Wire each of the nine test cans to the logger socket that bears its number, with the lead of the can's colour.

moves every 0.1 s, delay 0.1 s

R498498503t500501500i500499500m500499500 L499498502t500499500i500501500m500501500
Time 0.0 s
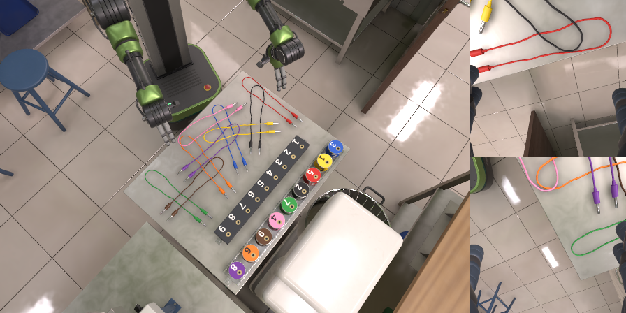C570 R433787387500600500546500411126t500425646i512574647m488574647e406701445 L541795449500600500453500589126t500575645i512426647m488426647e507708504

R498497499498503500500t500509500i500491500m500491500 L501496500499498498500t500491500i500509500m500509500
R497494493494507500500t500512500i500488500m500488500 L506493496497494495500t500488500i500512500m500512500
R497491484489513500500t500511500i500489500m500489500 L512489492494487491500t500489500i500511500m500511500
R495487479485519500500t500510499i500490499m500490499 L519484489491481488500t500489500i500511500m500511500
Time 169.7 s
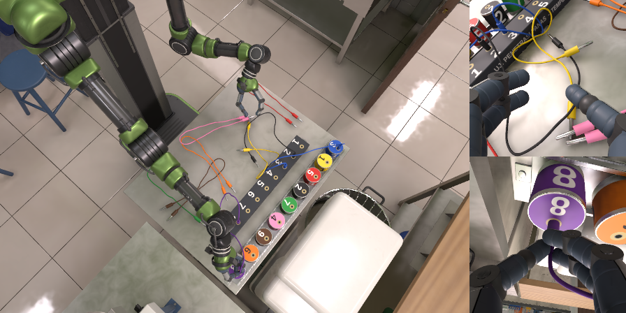C570 R503815257538585464545517588000t500494644i512504645m488510647e430756354 L520814414517553417408539505035t500527645i512474646m488474647e447795491

Rt500507497i500498499m500493497
Ri500497499m500492497
Rt500507497 L499500500
R499498501t500501499i500503500m500498498 L498500496500498500500
R499499501t500488501i500514502m500509500 L496500491500496501500
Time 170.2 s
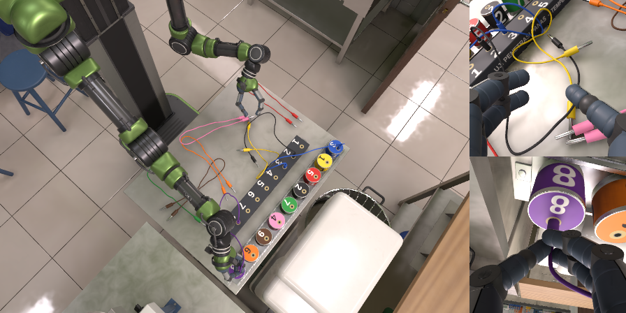C570 R503814257539585464545517588000t500494644i512503645m488509647e429756354 L520814414518553417408539505035t500527645i512474646m488474647e447795491

R499500501t500480501i500521502m500516500 L493502480500491501500
R499499502t500479501i500522502m500517500 L490505468501487502500
R498496502t500487501m500515500 L486510455501482503500
R496490503i500507500m500507500 L484515445502479503500
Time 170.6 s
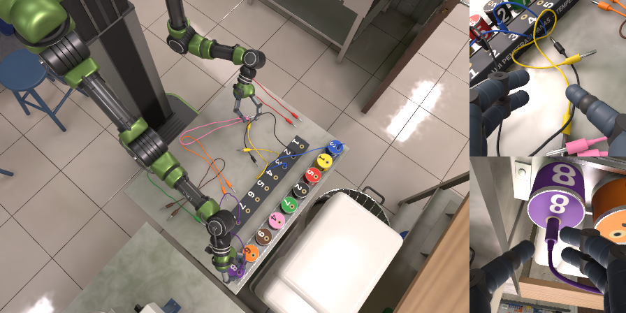C570 R504814257539585463545517588030t500476645i512523647m488523647e430756353 L518816407526554420407537495035t500527645i512474646m488474647e445794493

R494480505i500501500m500504500 L485523441501477503500
R492469508 L489529442501479503500
R491457509 L498531451500485502500
R490448510 L507529462500491501500
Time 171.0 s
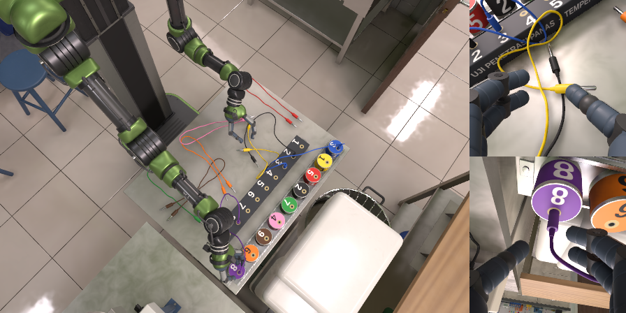C570 R502807258539585463545517588037t500473646i512526647m488528647e428759355 L514824387543557430410534473035t500527645i512474646m488474647e445794494

R492448508m500500499 L510523474
R494454507m500499500 L509516484
R496466504m500498500 L505508492
R497476503
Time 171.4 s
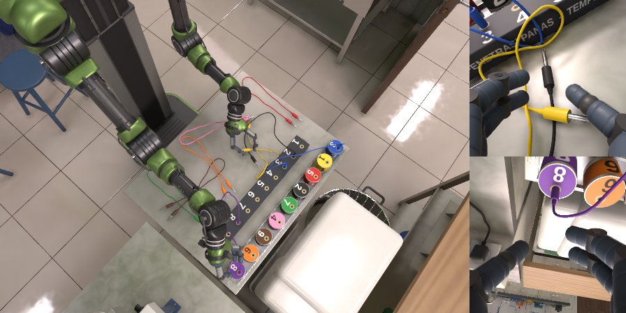C570 R500791261539585463545517588037t500473646i512526647m488528646e426762357 L517832378546557432411533468035t500527645i512474646m488474647e450794489

R498487502
hold
hold
hold
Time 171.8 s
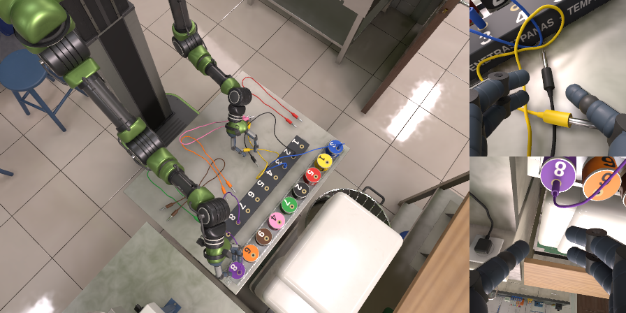C570 R499786261539585464545517588036t500473646i512526647m488526646e426762357 L517832378546557432411533468035t500527645i512474646m488474647e451794488

L502501497500501500500t500496500i500504500m500504500
L504502494499502500500t500495500i500505500m500505500
L505503491499503500500t500495500
L506503490499503500500t500496500i500505500m500504500
L505503490499503499500t500494498i500504499m500504499
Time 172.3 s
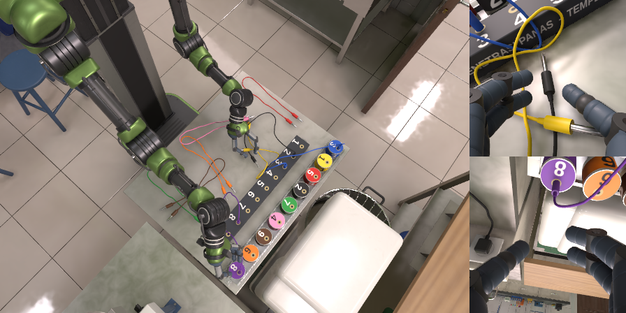C570 R499786261539585464545517588036t500473646i512526647m488526646e426762357 L518833376545557431411533469027t500523645i512478646m488478647e453794486

L505504491t500499500i500502500m500502500
L504506494499502499500t500492498i500505499m500506499
L502509498500501500500t500502501i500499501m500499501
L500510500t500502501i500500501m500499501
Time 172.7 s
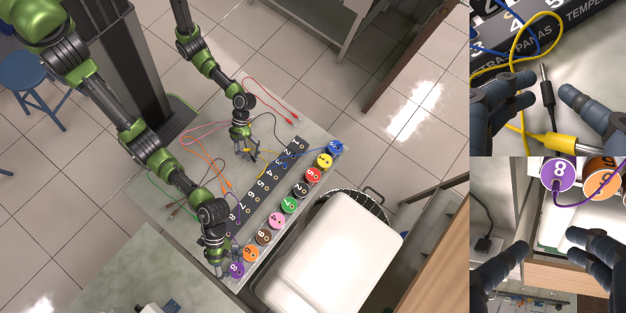C570 R499786261539585464545517588036t500473646i512526647m488526646e426762357 L520834372543556429410534472020t500519645i512481646m488482646e455794483

L500510501t500504501
L500508501m500499500
L501507502
Lt500503501
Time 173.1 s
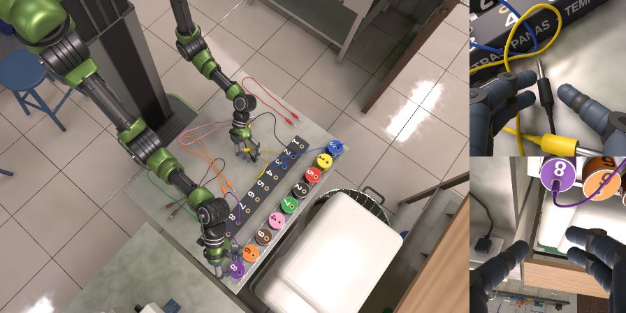C570 R499786261539585464545517588036t500473646i512526647m488526646e426762357 L520837372543556429410534472020t500518645i512481647m488481647e456794482

hold
Lt500504502
Lt500505502
hold
hold
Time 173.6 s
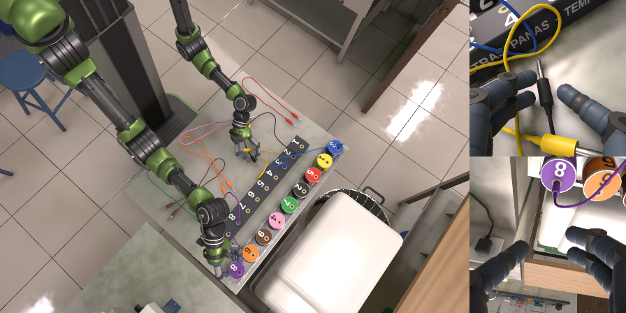C570 R499786261539585464545517588036t500473646i512526647m488526646e426762357 L520837372542555428410533472020t500518644i512481647m488481647e456794482

Lt500499502i500506500m500505500
Lt500498501
Lt500497501i500506500m500505500
Lt500497501i500506500m500505500
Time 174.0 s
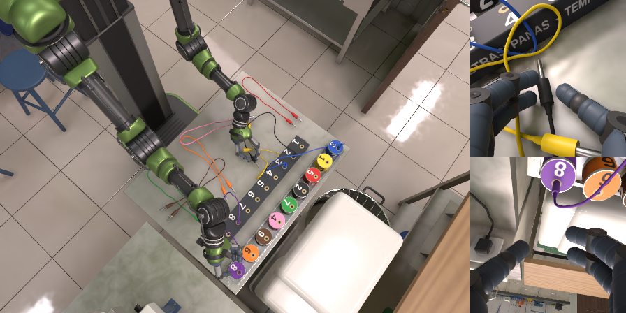C570 R499786261539585464545517588036t500473646i512526647m488526646e426762357 L520837372542555428410533472017t500517645i512483647m488482647e456794482

Lt500497501i500506500m500505500
Lt500500501i500506500m500505500
Lt500503500i500507499m500500499
Lt500494498i500505498m500506498
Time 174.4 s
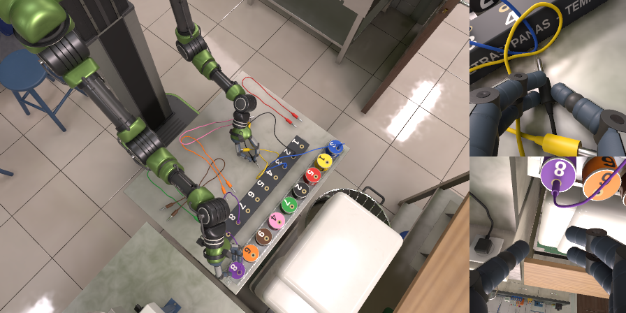C570 R499786261539585464545517588036t500473646i512526647m488526646e426762357 L520837372543555429410534472006t500512645i512491647m488487647e456794482

L500505502t500485493i500511494m500513495
Lt500477488i500515491m500520492
Li500514492m500521491
Lm500522490
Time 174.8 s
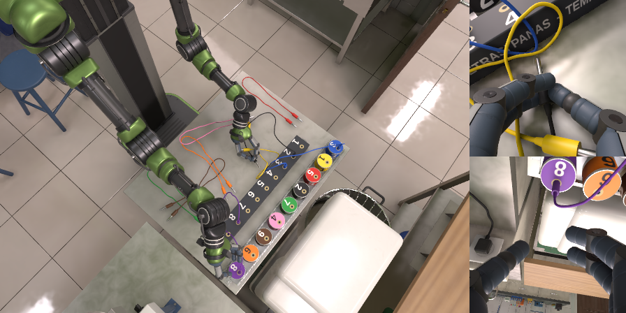C570 R499786261539585464545517588036t500473646i512526647m488526646e426762357 L521837372543555429410534472000t500508643i512500643m488486647e456794482

R500499501 Lt500483491i500509495m500521491
hold
hold
L497504500
L494503497
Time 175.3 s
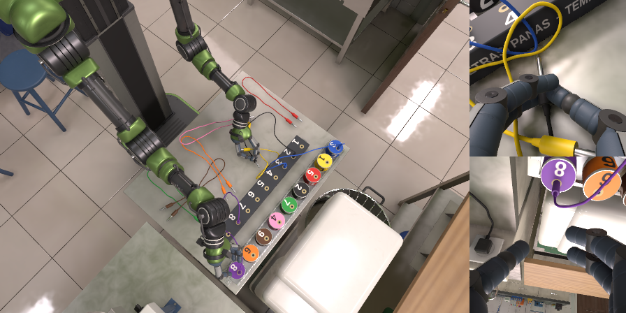C570 R499786261539585464545517588036t500473646i512526647m488526646e426762357 L521837372543555429410534472000t500507643i512502642m488486647e456794482

L486502492m500522490
L478500486t500484492m500525489
L468496480501501500500
L462488476502503498500
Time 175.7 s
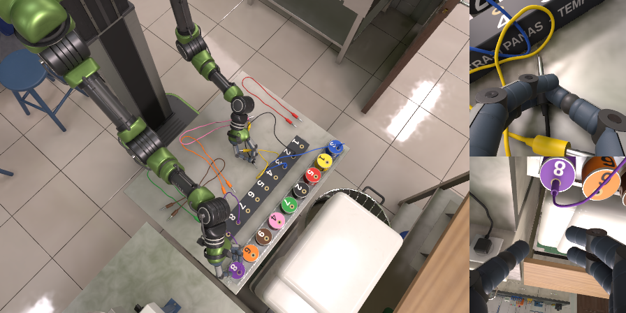C570 R499786261539585464545517588036t500473646i512526647m488526646e426762357 L517837370543556429410534472000t500506642i512501642m488485647e455794482

L464471478506510492500
L471454484511518485500t500489495i500505498m500521491
L482443491516526479500t500495498i500501500m500516493
L491440496519530475500t500494498
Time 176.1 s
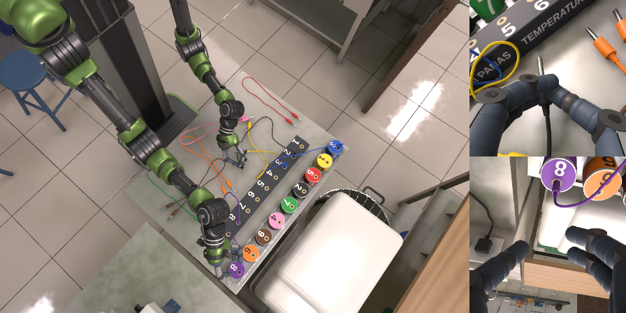C570 R499786261539585464545517588036t500473646i512526647m488526646e426762357 L505830362541557429411543483000t500507643i512501642m488486647e455794480

L500442497521533472500t500491496i500503498m500518492
L509446496522535469500t500487494i500505497m500519491
L521455492523536468500t500485492i500507496m500521490
L533464488523536468500t500483491i500508495m500523489
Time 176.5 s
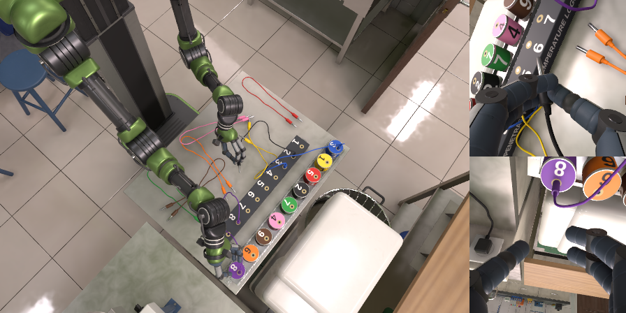C570 R499786261539585464545517588036t500473646i512526647m488526646e426762357 L504810361533561428431568526000t500508644i512501643m488487647e460791469

L543475485523535469500t500482491i500509495m500524488
L550482483523534470500t500483491
L554487483523533470500
L555490482523533470500
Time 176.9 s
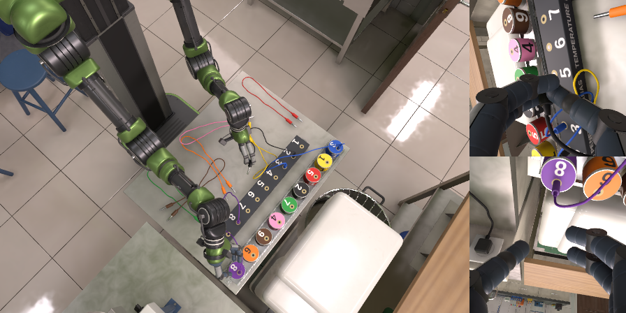C570 R499786261539585464545517588036t500473646i512526647m488526646e426762357 L517801355528568432478573564000t500507643i512502642m488487647e468784453

L555492482522533471500
L556494481522533471500
L556496482522533470500
L556498482522533470500
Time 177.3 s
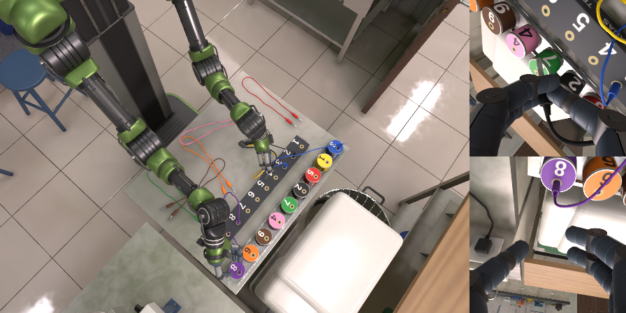C570 R499786261539585464545517588036t500473646i512526647m488526646e426762357 L533798349527574439523557579000t500507643i512502642m488487647e476775440

L556501482521534470500
L554504482521533470500t500481489m500521490
L548511484519531472500
L540517486517528475500
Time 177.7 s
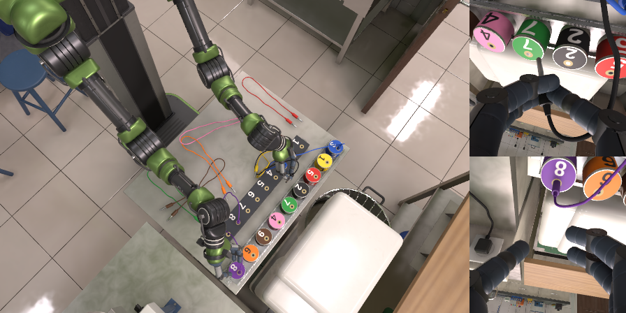C570 R499786261539585464545517588036t500473646i512526647m488526646e426762357 L555798342532579448572516568000t500507643i512502642m488486647e482767433

L530522490513523480500
L521523493510518484500
L512521496506512489500
L506515498504508493500
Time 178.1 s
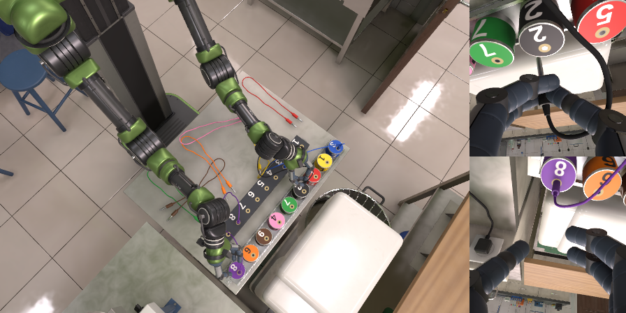C570 R499786261539585464545517588036t500473646i512526647m488526646e426762357 L566804338537580452587487547000t500507643i512502642m488486647e485763431

L502508500t500486493i500504498m500518493
L500503501t500492497i500500501m500513495
Lt500494498i500498501m500511496
hold
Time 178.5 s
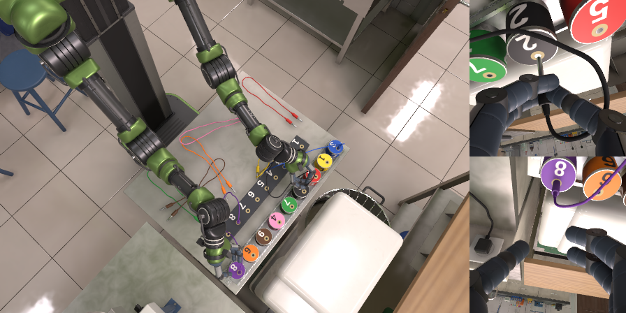C570 R499786261539585464545517588036t500473646i512526647m488526646e426762357 L569809337539579453590478538000t500507643i512502642m488486647e485762430

Lm500512496
hold
hold
hold
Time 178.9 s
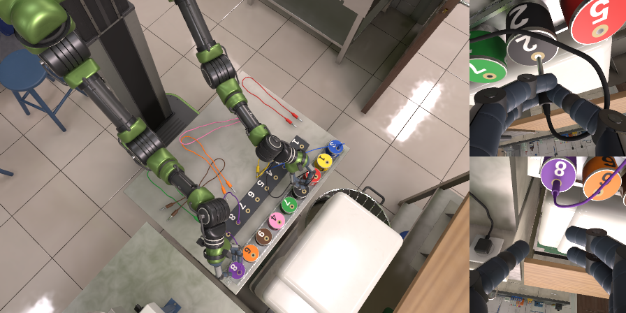C570 R499786261539585464545517588036t500473646i512526647m488526646e426762357 L569809337539579453590478538000t500508643i512500643m488486647e485763431

L500498502
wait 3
L499502501497499500500
L499505500495498499500
L500507498
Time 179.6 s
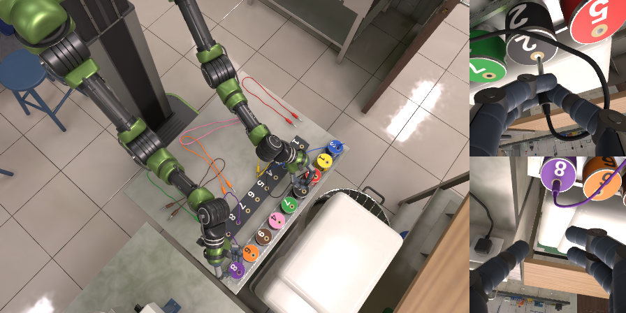C570 R499786261539585464545517588036t500473646i512526647m488526646e426762357 L569809337540578452590478538000t500508643i512500643m488486648e485763431

L502506496
L502504496499499500500
L502504497
L500504500
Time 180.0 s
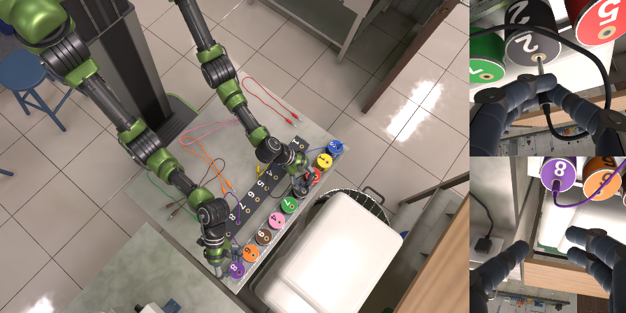C570 R499786261539585464545517588036t500473646i512526647m488526646e426762357 L570811335541576450589479540000t500508643i512500643m488486648e486761430

L500503501
L499502502
hold
hold
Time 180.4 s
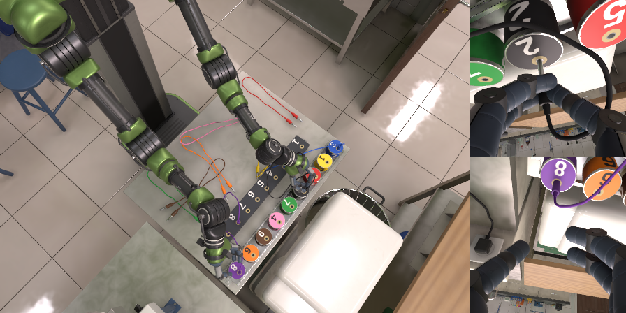C570 R499786261539585464545517588036t500473646i512526647m488526646e426762357 L570813335541576450589479541000t500508643i512500643m488486648e486760429

hold
L499501502
L499504502
L499505502
L499504502
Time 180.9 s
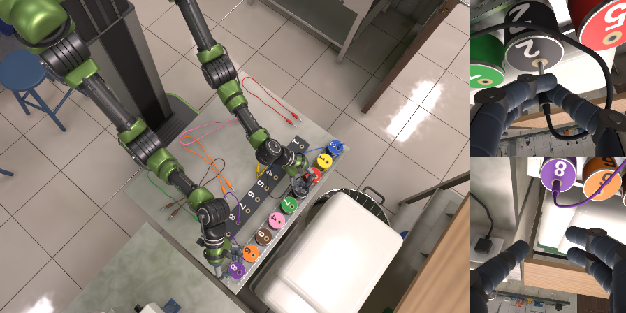C570 R499786261539585464545517588036t500473646i512526647m488526646e426762357 L570814335541577450589479541000t500508643i512500643m488486648e486760429

L499505503
L499507503t500490496i500503499m500514495
L500508503t500488494i500505498m500516493
L500509502t500485493i500507497m500518493
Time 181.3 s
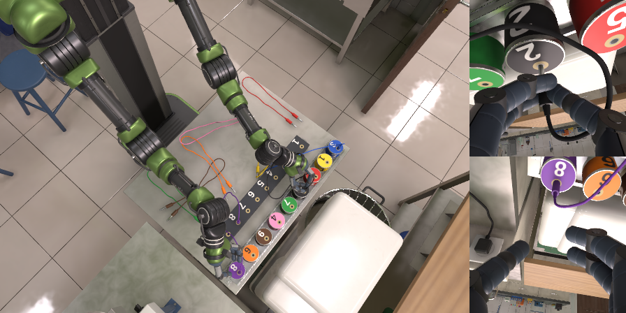C570 R499786261539585464545517588036t500473646i512526647m488526646e426762357 L570815335541576450589479541000t500508643i512500643m488486648e487760428

L500507502t500484492i500508496m500519492
Lt500482490i500510495m500521491
Lt500481489i500510494m500522490
hold
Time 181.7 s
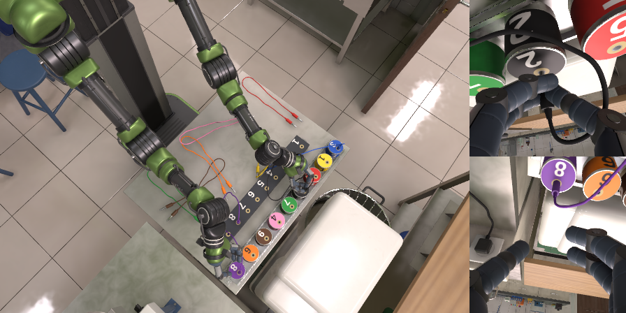C570 R499786261539585464545517588036t500473646i512526647m488526646e426762357 L570817335541576450589479541000t500506643i512501643m488487647e487759428

Lt500482490
hold
L500501502t500485492i500507496m500520491
L500499502t500495497i500498500m500511495
L500497502502503501500t500506502i500487503m500502498
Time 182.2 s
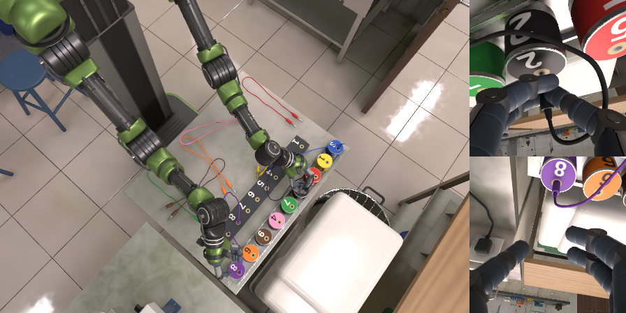C570 R499786261539585464545517588036t500473646i512526647m488526646e426762357 L570817335541576450589479541000t500505642i512501643m488487647e487759428

L501493501504508502500t500511503i500484504m500498499
L502490500505512503500t500511504
L503488499506514504500t500510503m500498500
L502488500506515504500t500505501
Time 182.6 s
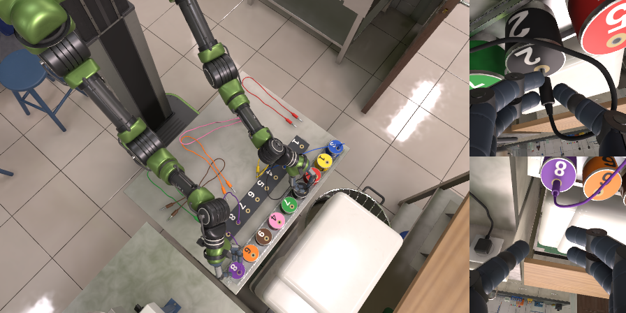C570 R499786261539585464545517588036t500473646i512526647m488526646e426762357 L570815334535579450593480532012t500515645i512487646m488485646e488759429

L502488500506515504500t500501500
L501489500505513503500t500499499
L501493500503508502500t500498499
L500496501
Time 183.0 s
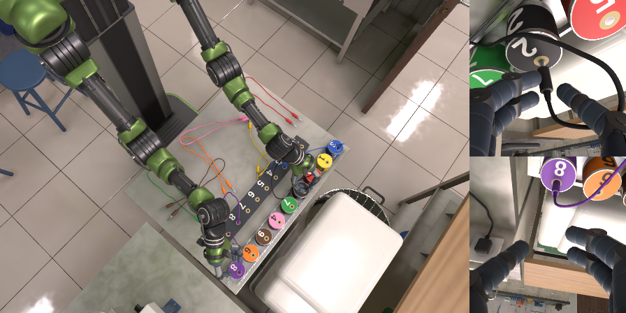C570 R499786261539585464545517588036t500473646i512526647m488526646e426762357 L571812334523584451597482515015t500517646i512485647m488485646e491758429

Lt500499500
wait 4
L499500502
hold
Lt500500501
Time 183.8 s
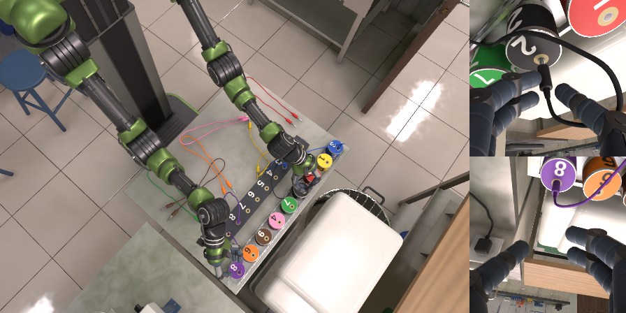C570 R499786261539585464545517588036t500473646i512526647m488526646e426762357 L571812334522585451598482513013t500516645i512485647m488485646e491757429

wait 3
Lt500500499
L499499502t500493499i500505500m500504500
hold
Lt500495500i500505500m500505500
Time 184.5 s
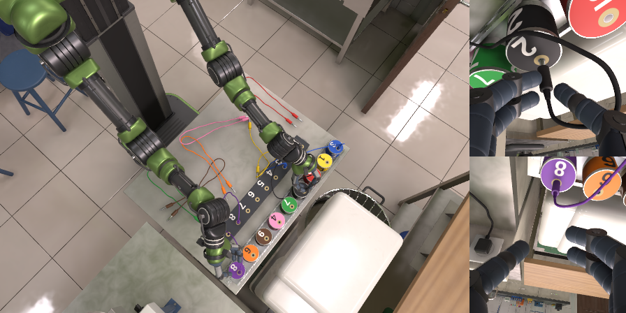C570 R499786261539585464545517588036t500473646i512526647m488526646e426762357 L571812334522585451598482513012t500515646i512486647m488485646e491758430

L499499502t500495500i500505500m500505500
Lt500501500i500505500m500505500
Lt500501500i500505500m500505500
Lt500493497i500505498m500505498
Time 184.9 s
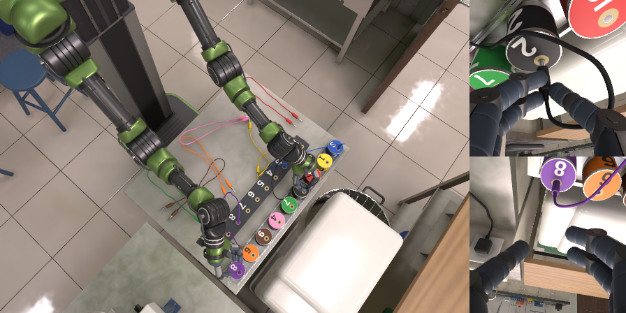C570 R499786261539585464545517588036t500473646i512526647m488526646e426762357 L571812334522585451598482513002t500510646i512491647m488490647e491758430

hold
hold
hold
hold
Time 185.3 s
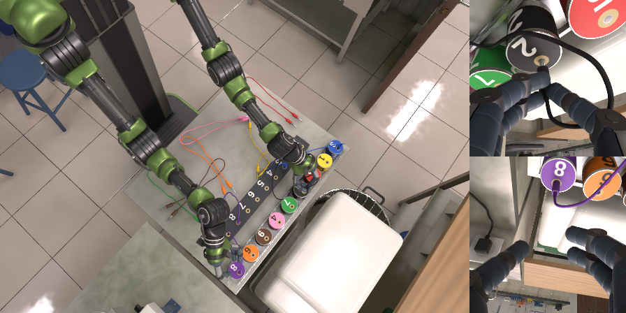C570 R499786261539585464545517588036t500473646i512526647m488526646e426762357 L571812334522585451598482513000t500508645i512494646m488491647e491758430

hold
L499501501
L499504501t500495498i500501499
L499509502
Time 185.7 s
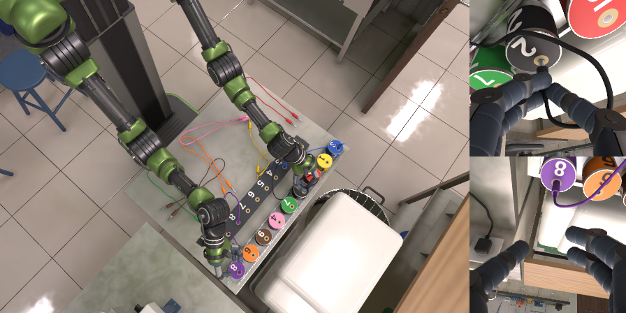C570 R499786261539585464545517588036t500473646i512526647m488526646e426762357 L571812334522584451598482513000t500507645i512495645m488490647e491758430

L498514502t500496499i500501500
L498518502
L497522503501500501500
L497525503
